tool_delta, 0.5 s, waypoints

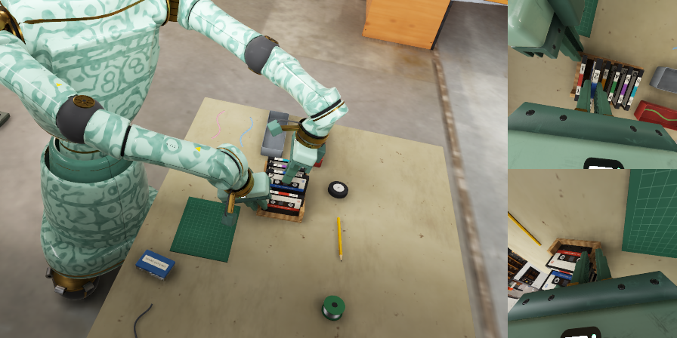R 107 812 762, 43 84 33, -90 42 12, 14. L 168 748 800, -21 98 2, 12 0 99, 8. Camera 854, 8 67 73, 99 -12 0

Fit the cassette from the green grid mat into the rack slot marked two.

R500500501500500500496 L499500510500499501498
